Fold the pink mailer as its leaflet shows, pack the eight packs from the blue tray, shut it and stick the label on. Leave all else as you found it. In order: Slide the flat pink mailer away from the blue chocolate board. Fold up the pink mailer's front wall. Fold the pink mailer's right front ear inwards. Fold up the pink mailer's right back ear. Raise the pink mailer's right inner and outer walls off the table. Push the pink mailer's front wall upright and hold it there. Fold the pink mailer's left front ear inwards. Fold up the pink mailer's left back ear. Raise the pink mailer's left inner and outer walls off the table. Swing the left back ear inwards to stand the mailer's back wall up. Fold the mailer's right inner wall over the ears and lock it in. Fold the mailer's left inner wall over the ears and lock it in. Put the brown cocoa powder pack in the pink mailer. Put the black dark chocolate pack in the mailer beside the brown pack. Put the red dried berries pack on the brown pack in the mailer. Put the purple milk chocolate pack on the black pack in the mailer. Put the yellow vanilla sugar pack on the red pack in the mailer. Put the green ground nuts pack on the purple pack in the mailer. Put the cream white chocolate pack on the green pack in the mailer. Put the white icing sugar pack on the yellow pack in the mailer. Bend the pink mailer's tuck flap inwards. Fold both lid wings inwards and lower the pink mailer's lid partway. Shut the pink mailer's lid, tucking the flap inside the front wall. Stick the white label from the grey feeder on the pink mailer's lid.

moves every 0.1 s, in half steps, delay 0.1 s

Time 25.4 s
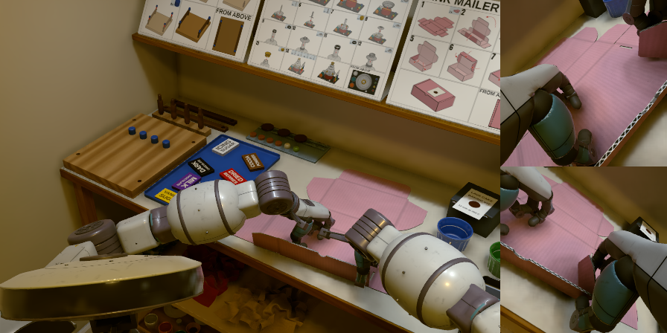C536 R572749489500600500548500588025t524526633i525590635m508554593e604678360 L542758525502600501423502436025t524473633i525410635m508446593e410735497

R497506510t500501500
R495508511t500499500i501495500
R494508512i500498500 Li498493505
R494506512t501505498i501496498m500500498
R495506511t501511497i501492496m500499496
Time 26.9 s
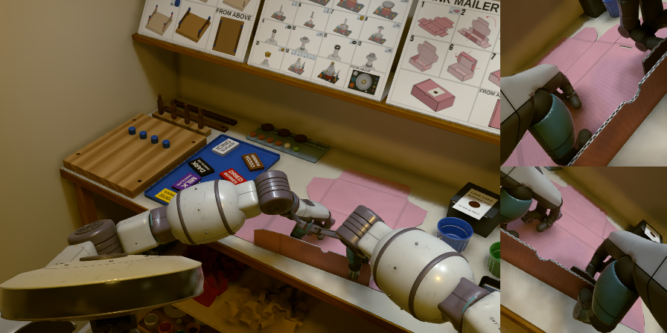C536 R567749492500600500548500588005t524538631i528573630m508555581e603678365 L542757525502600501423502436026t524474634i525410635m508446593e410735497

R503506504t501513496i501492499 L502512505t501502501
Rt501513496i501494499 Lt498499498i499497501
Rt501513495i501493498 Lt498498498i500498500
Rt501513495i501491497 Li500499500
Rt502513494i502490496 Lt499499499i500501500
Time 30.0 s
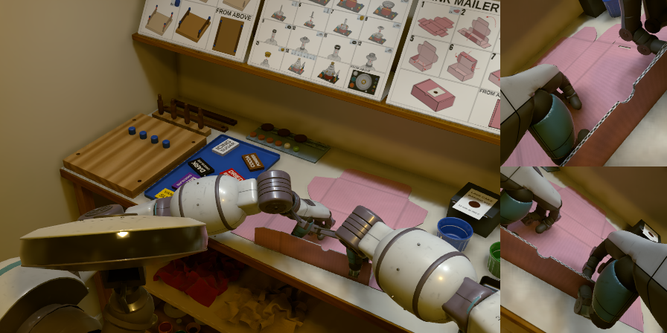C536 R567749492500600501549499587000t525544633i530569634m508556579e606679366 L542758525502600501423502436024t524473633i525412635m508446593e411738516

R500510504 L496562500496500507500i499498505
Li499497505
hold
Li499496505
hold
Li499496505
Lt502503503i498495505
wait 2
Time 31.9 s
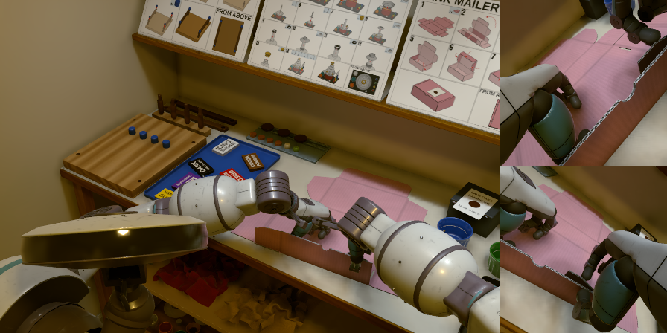C536 R568743494500600501548499588010t525536634i529578635m508555582e606677366 L543758525504600500423503436027t525475633i525410635m508446593e410739516

R533484515498478499500t499493498i497505500m500500507e502490483 Lt499501502
R545496518500468500500t499498499i498499500m500500505e505502478
R553506518502464501500t500503500m500500504e506510471
R556506518502462501500t500504500i500498500 Li498494504
R555506519502462501500
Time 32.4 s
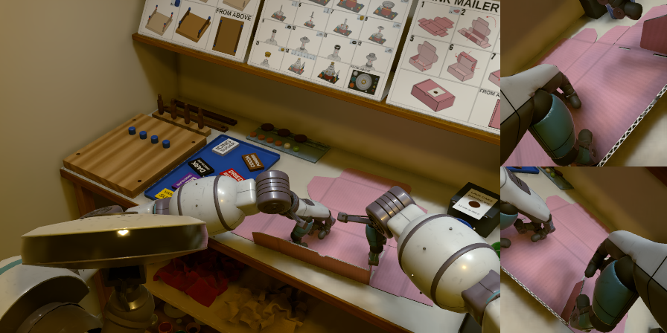C536 R578738497501600501525498597020t524529633i525585635m508554592e607676362 L543758525504600500423503436026t525474633i525409635m508446593e410739516

R555508519502462501500t500502500
R555508519502462501500 Lt499500503
R554510521502462501500 Lt498500503
R551514524502462501500 Li498495504
R548518529502460501500
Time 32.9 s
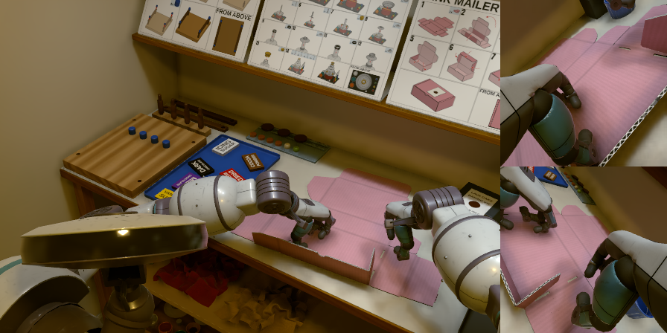C536 R591739502500600503489497599016t524532633i525584635m508554593e607681361 L543758525504600500423503436026t525474633i525409635m508446593e410739516

R543524534502460501500e496526543
R541528539501462503500
R540530541503462504500
R540534541504462502500
R542534542502462501500 Li499495504
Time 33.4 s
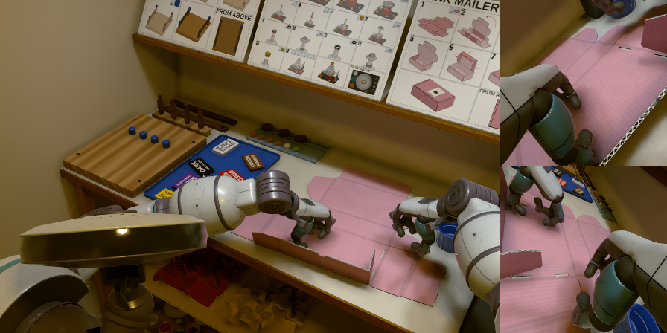C536 R601744510496600505454494588016t524532633i525584635m508554593e606689373 L543758525503600500423503436026t525474633i525409635m508446593e410739516

R539532542502462501500
R538532544502462501500
R537536542502464501500 Lt498500503
R526548533500472500500e464518583
R517560524500482500500e472518560
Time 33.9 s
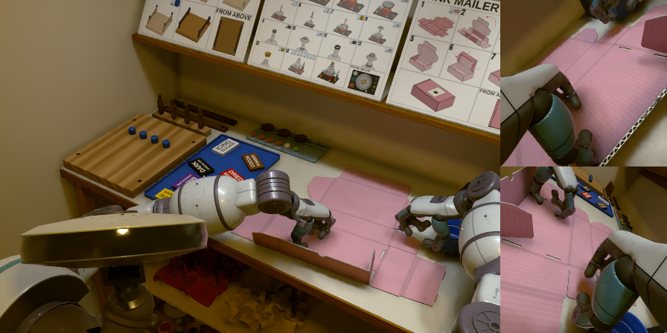C536 R610751520492599507427489567016t524532633i525584635m508554593e598698396 L543758525503600500423503436026t525474633i525410635m508446593e410739516

R511560514
R504552509499498497500 Lt497500502
R495534509 Lt497499502
R489528512498500499500 Li499495503
R486528515
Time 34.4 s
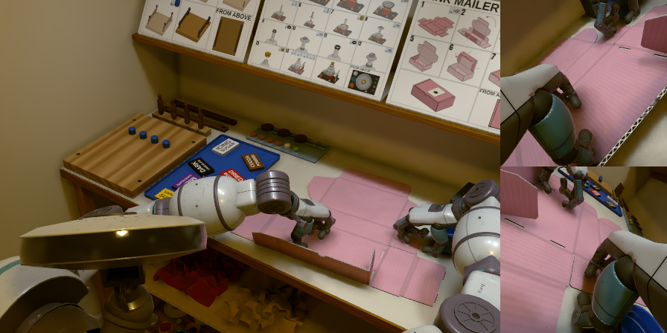C536 R611759522493599507423490563016t524532632i526583634m508554593e594702404 L543757525504600501423503436026t524474633i525409635m508446593e411739516

R486526515
R489526512t501500502i499503502
Ri499504503 Lt497500502
Rt502501502
Ri499504502 Li499496503
Ri499504502 Lt497501502
R495524511t502501502i499505502
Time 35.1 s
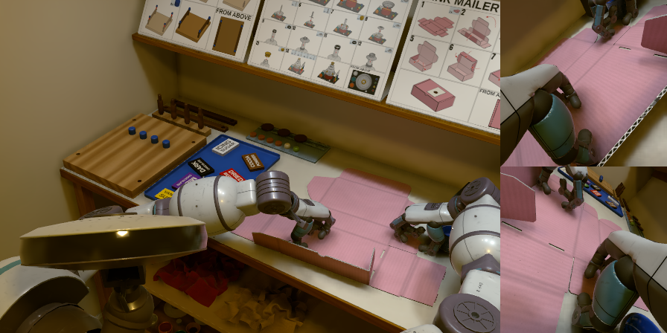C536 R609759523493600507423490563016t523532633i526583635m508554593e594702405 L543757525504600500424503436026t524474633i525409635m508446593e411739516

R492520512 Li499497503
R492516512
R492512512499502502500t503502500
Rt503503500
Rt503504499i500498499
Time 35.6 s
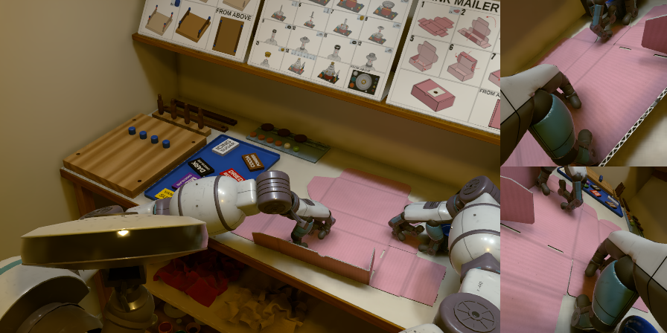C536 R608759523493600506423491563021t523529635i525587637m508554593e594702405 L543758525503600500424503436026t524474633i525409635m508446593e411739516

Rt503506499i500497499
Rt503507498
R496512507t503509498i500498499
R499500506502500505500t504509498
R499486506505500507500t504510498
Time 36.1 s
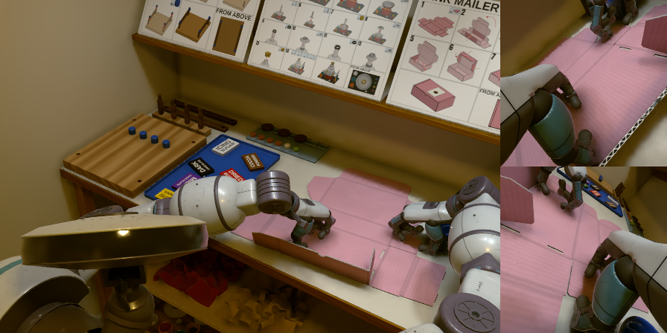C536 R608759523493600506423490563021t523528634i525584635m508554593e594702405 L543758525503600500424503436026t524474633i525410635m508446593e411739516

R496476507508502511500t504510497e507494486
R493472510510502512500t503511496
R487470511509500514500
R481470515511500514500 Lt497499502
R477470519512500515500t503508498
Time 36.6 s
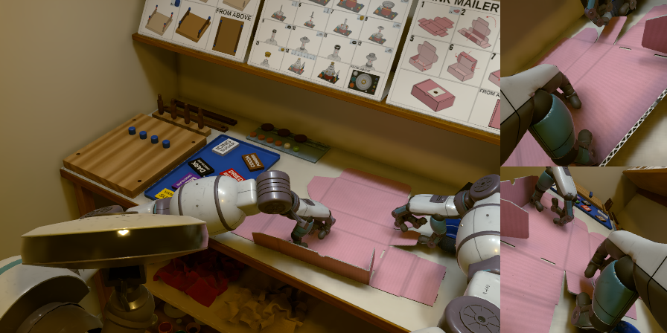C536 R607750524483597514425478562016t524532632i525584635m508554593e595702403 L543758525503600500424503436026t524474633i525410635m508446593e411739516

R479478519511500514500
R508500502t502504500
R537524485499502502500t502501501
R542544483495502497500t500497502e501502494
R527556491494500495500t498494502
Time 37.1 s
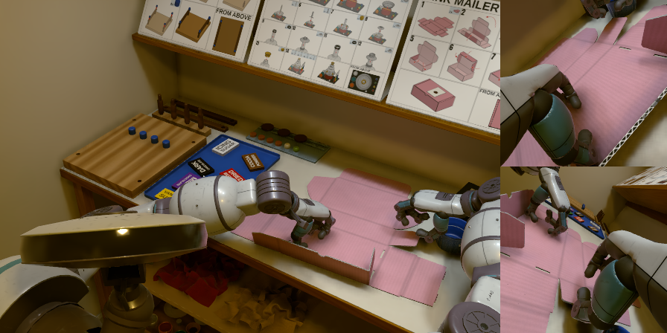C536 R608747523477595520426469560010t527539631i525584635m508554593e595704401 L543758525503600500424503436026t524474633i525409635m508446593e411739516

R510556503493500492500
R495548511493500492500t498496501
R478526520497500496500
R467506528501500503500
R469480529506500510500 Lt498499503
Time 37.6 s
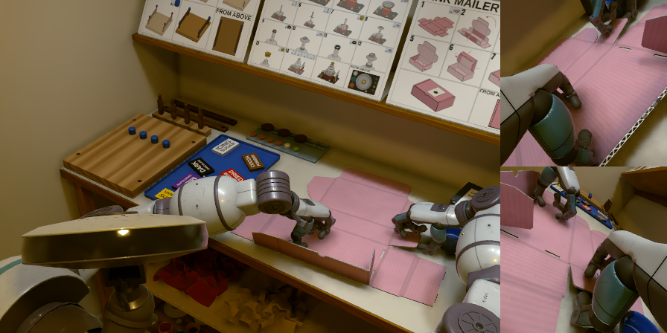C536 R607757524481597516425475561016t524532633i525584635m508554593e595706402 L543758525503600500423503436026t524474633i525410635m508446593e411739516

R477462527511500514500e499494502
R475458527510500512500
R463464533508500511500
R450480537
R447494538t500501499
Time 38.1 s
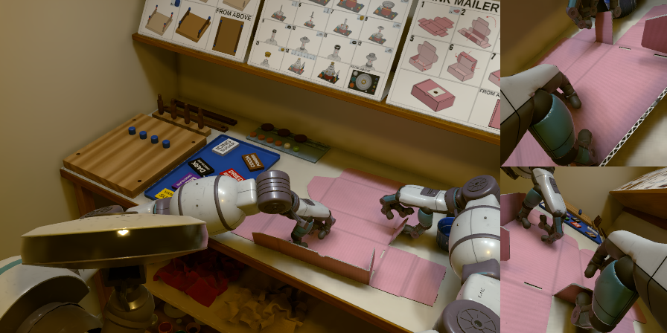C536 R598747530473593523428464559017t524532634i525584635m508554593e594705404 L543758525503600500423503436026t524474633i525409635m508446593e411739516

R447510538e493500510
R448526536
R454540533
R463548528
R478546520
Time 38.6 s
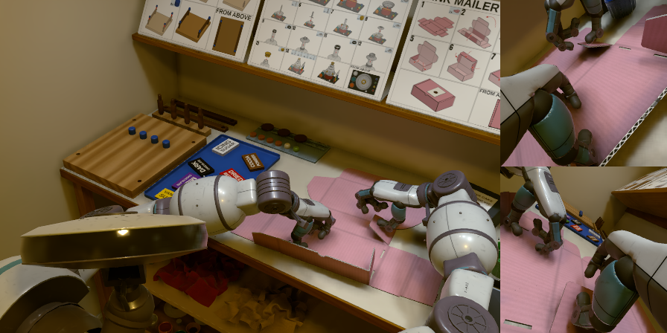C536 R583750539472593523428463559016t524532633i525584635m508554593e592707408 L543758525503600500423503436026t524474633i525409635m508446593e411739516

R488538514 Lt498500502
R497526510
R502516505
hold
Rt500500501
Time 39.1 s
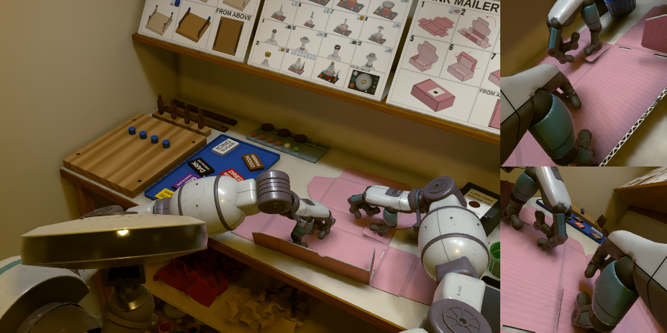C536 R580755541472593523428464559016t524533633i525584635m508554593e590711409 L543758525503600500423503436026t524474633i525409635m508446593e411739516

R504508505t500500501
R514488498e506486492
R527468491e511476488
R540458483e513476484
R544462480e511480483
R539452486e509472487
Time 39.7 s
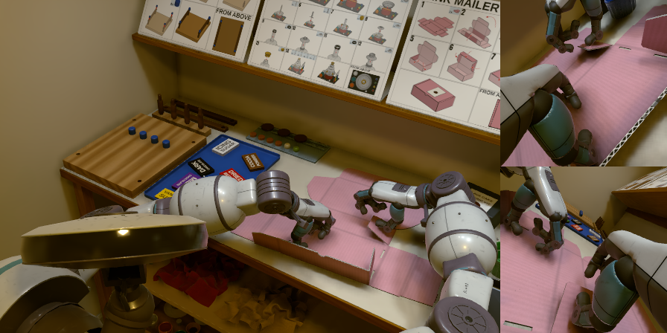C536 R584748538472593524428463559016t524533633i525584635m508554593e592707407 L543758525503600500423503436026t524474633i525410635m508446593e411739516

R526444489e509470491
R521456468496498495500e519466467
R524478440491496491500
R533496418490494488500
R537508406489494487500
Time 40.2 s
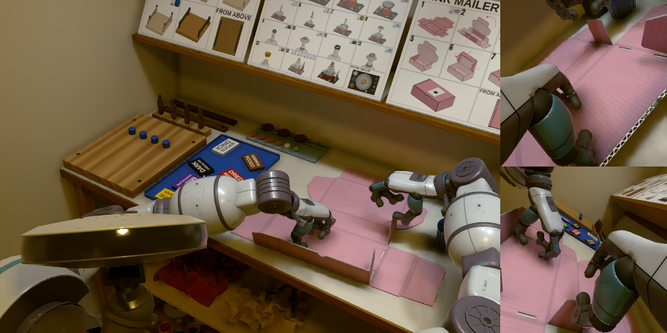C536 R591735528475595521426467559016t524533634i525584635m508554593e597699399 L543758525503600500423503436026t524474633i525410635m508446593e411739516

R539514403487494486500e530482419 Lt498499502
R539514403487494486500e527478426
R541520411488494489500e520484434
R549534422489494490500
R559552438490496493500
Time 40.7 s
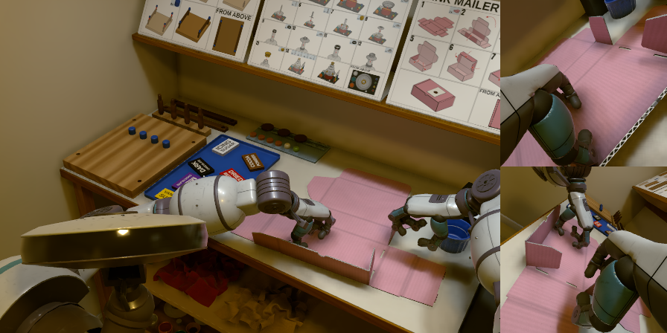C536 R601737502487598511420483557016t524533634i525584635m508554593e605695378 L543758525504600500423503436026t524474633i525409635m508446593e411739516

R566568455492498494500
R552580473e501520489
R536580487496500498500e499522497 Li499497504
R517570497e499522502
R504554505e499516502
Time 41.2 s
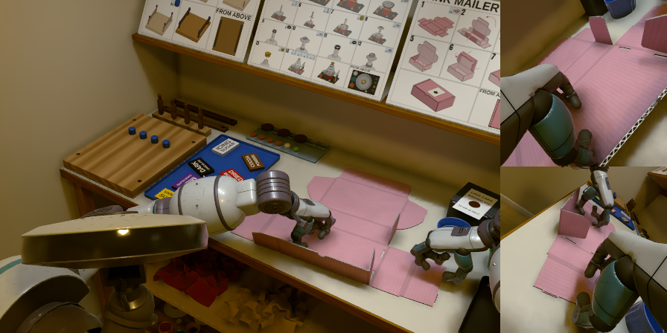C536 R614753489491599506418489557016t524533634i525584635m508554593e606700371 L543758525504600500423503436026t524474633i525410635m508446593e410739516

R495534509
R492514512
R489510512
R489510512t500499500
R492512512
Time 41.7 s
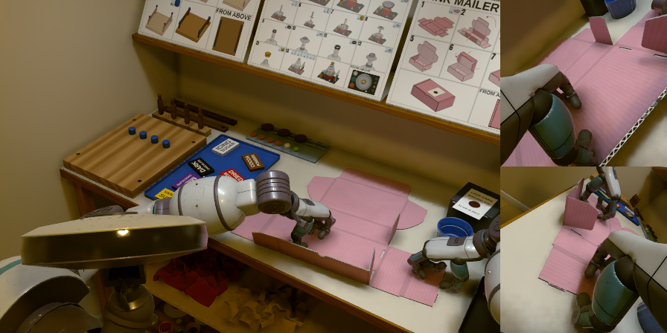C536 R613759490492600506418490557017t524531634i525584635m508554593e606702371 L543758525504600500423503436026t524474633i525410635m508446593e411739516

R493512510t501502499
Li499496503
hold
R495510509t501504498
R497500510502498505500 Li499496503
R497488510504498509500t502505498
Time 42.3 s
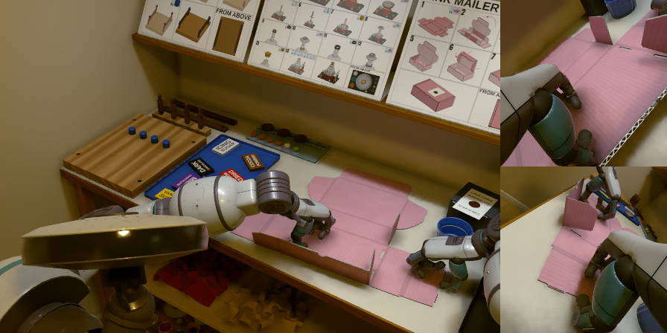C536 R613759490492600506418490557019t523530634i525584635m508554593e606702371 L543758525504600500423503436026t524474633i525410635m508446593e410739516

R495476509508500511500 Lt499498502
R493470510507500513500t501506497
R486470513508500515500t501507497
R483470516510500516500t501507497
R479472519510500516500t501508497e500500496
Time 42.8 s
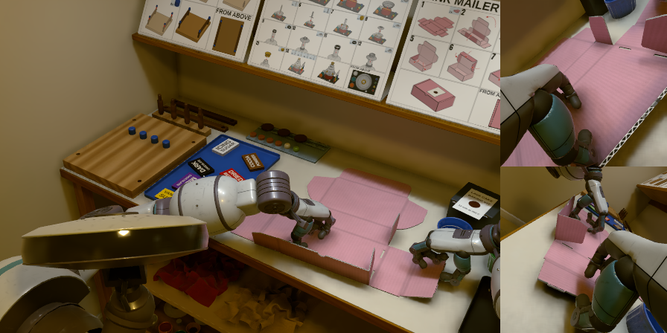C536 R611750491482597513420477556019t524530633i525584635m508554593e606703370 L543758525503600500423503436026t524474633i525410635m508446593e410739516

R479478519510498516500
R505496503504498509500t501507498
R536520487499500502500
R541542485496500495500t500499501
R527556491495500493500t499495502
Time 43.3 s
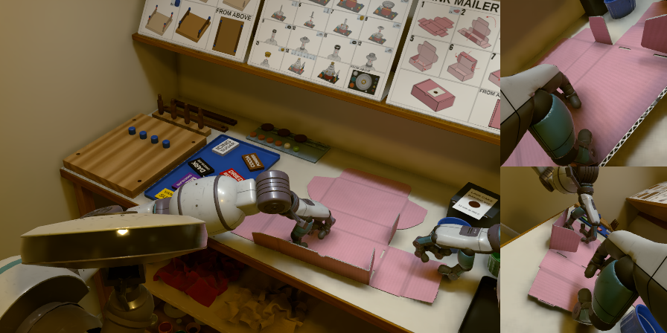C536 R613747490475595518422470554011t525538630i525584635m508554593e606704369 L543758525503600500423503436026t524474633i525409635m508446593e411739516

R510556503495500493500t499495502e499502502
R495546511495500493500e500500504
R477524519496500495500t500499501e499502506
R464504526498500499500e499500506
R460476529503500504500e500492504
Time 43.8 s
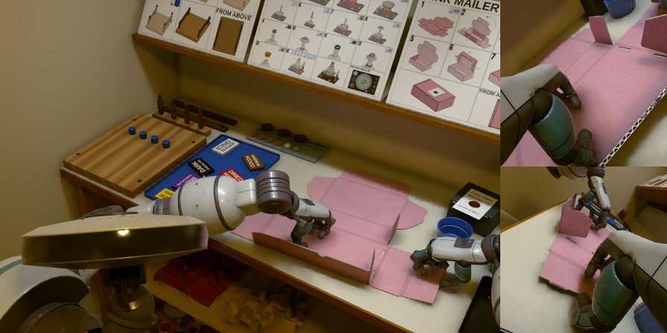C536 R612757490481597514420476555018t524531634i525584635m508554593e606705370 L543758525503600500423503436026t524474633i525410635m508446593e411739516

R454456533504500506500e501490507 Li499496504
R453444534504498509500t501504498e500486509
R453446534504498509500t501505498 Lt504498502
R454456533504500509500t501504499 Lt505499502
R457456532504500509500
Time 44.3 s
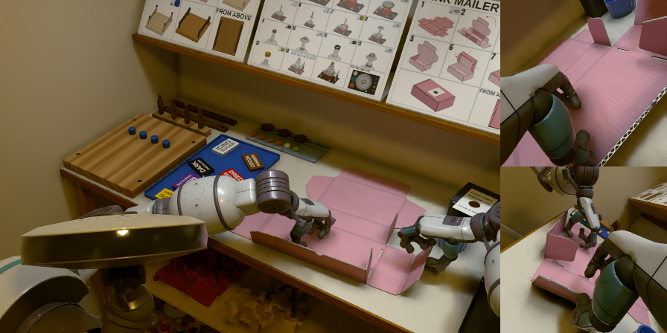C536 R602742497476595517421470554017t524531633i525584635m508554593e606702371 L542758526504600500423503436025t521473633i525409635m508446593e410739516

R455456531504500509500t500503500 Lt506499502
R450462535506500510500e498494513
R447472538506500510500e497494510 Lt507499502
R444480539504500509500e496500516
R441492540504500509500e495508518
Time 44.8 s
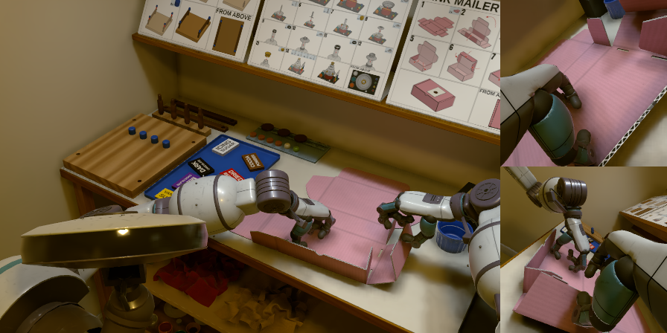C536 R588730505469592522424462552015t524533633i525584635m508554593e605700374 L543758526504600500423503437025t523473633i525410635m508446593e410739516

R439502540504500509500t500501500e494512520 Lt506500502
R439514540505500507500t501500500e494518517
R444522539505500507500e493524519
R469520525504500506500t500498500e495516509 Lt505501502
R493512510t500498501 Li498495504
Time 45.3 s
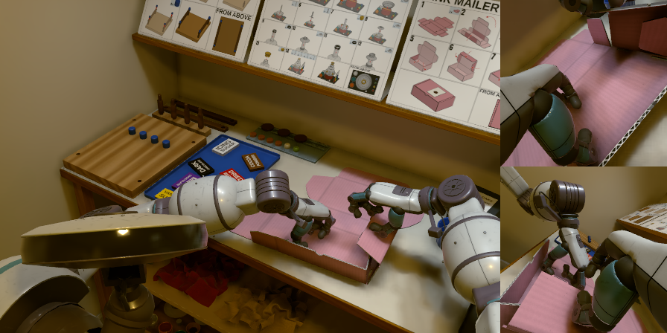C536 R572730513464590525426456551014t524535632i525584635m508554593e604703380 L543758526504600500423503437024t524473633i525410635m508446593e410739516

Rt500497501
R504508505 Lt504502502
R509506505500500500500t500495501i500502500
R529496492497500496500t499491503i499505500
R553486480496500494500t499490503i499506500 Li498494504
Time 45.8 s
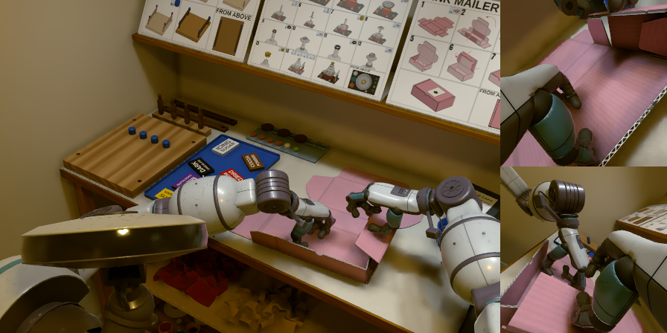C536 R571730514463589526426455550018t525531633i525585635m508554593e603703380 L543758526504600500423503437025t525473633i525410635m508446593e410739516

R568490472495502493500t500491501e507480481 Lt503503503
R569500470494500495500e506482480
R567508469494500495500t500498499e506484480
R566514471494500495500t500501499
R561512473494500495500t500502499 Lt502504503i498493504
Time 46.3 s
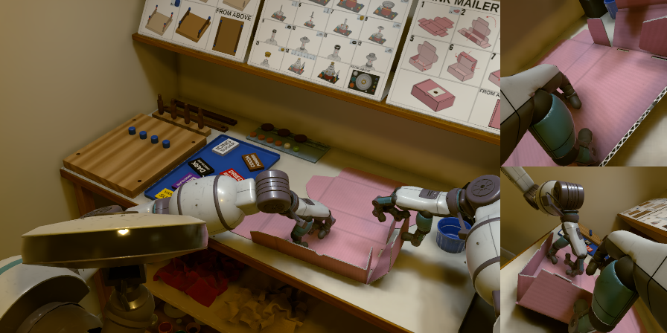C536 R589729504469592522424462553031t524521634i525590635m508554593e605699375 L543758526504600500423503437025t525473633i525410635m508446593e410739516

R549504478496500495500t500504499 L503540499
R526482489497502496500 L501520498
R504464500495506497500e503472495 L503498499
R479472502491514495500t500501500e505470482 L502482501
R462494499488524494500e507474465 L503470504t499501500
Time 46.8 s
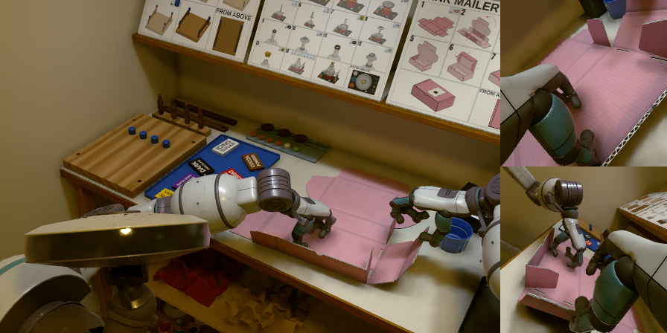C536 R596724500473594519425467557026t524525633i525590635m508554593e606696372 L543756526502600500423502436030t527476635i524406638m508446593e411739517

R454510494485532494500 L502460501t498498498i501503498
R454512494483534494500 L502458501i501506497
R452516493484534492500 L500462500t498498498i501505497e507476508
R453516496484534492500 L499464502e507476508
R453516496484534492500 L496468500500498500500e504480506
